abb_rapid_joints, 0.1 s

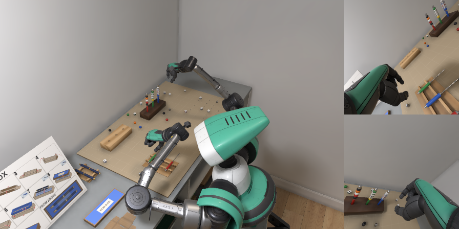R joints 122 76 -63 92 56 -91 42, 564 -519 248, 28 -12 -95, 76 -58 30, 11, tips 15 28 125, 15 65 125, 6 44 74, -10 40 66, -21 39 60. L joints 114 18 -67 119 54 -105 70, 469 -53 137, 27 5 -96, -93 28 -25, 11, tips 15 -28 125, 15 -65 126, 6 -44 75, -10 -40 66, -21 -39 59. Torso joints 123. Base. Camera 10 905 1092, 29 -76 -58, -93 -36 1
T_ROB_R: MoveAbsJ [122.4,76.3,-63.1,92.2,56.2,-90.9,41.6], vmax, fine, tool0;
T_ROB_R: g_MoveTo 11.3;
T_ROB_R: Set_thumb [15.3,27.9,124.8];
T_ROB_R: Set_index [15.2,64.8,125.1];
T_ROB_R: Set_middle [6.2,43.7,74.5];
T_ROB_R: Set_ring [-9.8,39.9,65.9];
T_ROB_R: Set_little [-21.5,38.7,59.7];
T_ROB_L: MoveAbsJ [114.0,18.4,-67.3,119.1,54.5,-105.2,69.9], vmax, fine, tool0;
T_ROB_L: g_MoveTo 10.9;
T_ROB_L: Set_thumb [15.3,-28.3,124.6];
T_ROB_L: Set_index [15.3,-64.7,125.8];
T_ROB_L: Set_middle [6.3,-43.6,74.5];
T_ROB_L: Set_ring [-10.1,-40.3,66.3];
T_ROB_L: Set_little [-21.5,-39.3,59.5];
Set_torso [123.1];
Set_base [0.0,0.0,0.0];

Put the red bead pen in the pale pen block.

T_ROB_R: MoveAbsJ [120.0,76.1,-64.4,93.6,56.8,-94.3,51.9], vmax, fine, tool0;
T_ROB_R: g_MoveTo 11.6;
T_ROB_R: Set_thumb [15.3,27.8,124.8];
T_ROB_R: Set_index [15.7,64.9,125.6];
T_ROB_R: Set_middle [6.2,43.6,74.5];
T_ROB_R: Set_ring [-9.9,40.3,66.6];
T_ROB_R: Set_little [-21.3,38.6,59.7];
T_ROB_L: MoveAbsJ [121.9,9.4,-75.4,112.5,61.5,-108.9,75.3], vmax, fine, tool0;
T_ROB_L: g_MoveTo 11.0;
T_ROB_L: Set_index [15.2,-65.2,125.9];
T_ROB_L: Set_middle [6.2,-43.5,73.8];
T_ROB_L: Set_ring [-10.1,-40.4,66.5];
T_ROB_L: Set_little [-20.7,-39.3,59.2];
Set_base [-0.1,0.1,0.0];
